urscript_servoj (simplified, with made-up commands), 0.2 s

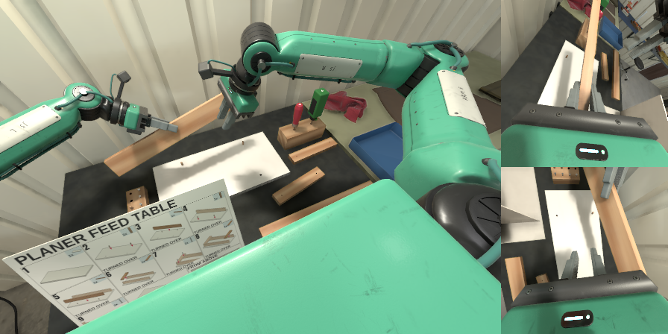R joints 87 52 -80 122 -93 73 -25, 531 -144 280, 24 36 -90, 96 3 27, 25. L joints 80 31 -87 83 -46 56 -40, 624 -7 230, -20 -81 -55, -91 -6 41, 19. Torso joints 709. Base. Head -25 55. Camera 122 -31 649, 52 -25 -82, -43 -91 0
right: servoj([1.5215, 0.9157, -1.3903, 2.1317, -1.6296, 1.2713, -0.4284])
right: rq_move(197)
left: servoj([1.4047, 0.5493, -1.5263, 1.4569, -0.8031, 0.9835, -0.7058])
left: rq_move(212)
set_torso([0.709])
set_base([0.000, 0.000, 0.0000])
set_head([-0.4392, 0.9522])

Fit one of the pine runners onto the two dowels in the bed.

right: servoj([1.4698, 0.9996, -1.4170, 2.1114, -1.6083, 1.2469, -0.4116])
right: rq_move(230)
left: servoj([1.4109, 0.4809, -1.5925, 1.4386, -0.8881, 0.8733, -0.7725])
left: rq_move(255)
set_torso([0.706])
set_base([0.000, 0.000, -0.0001])
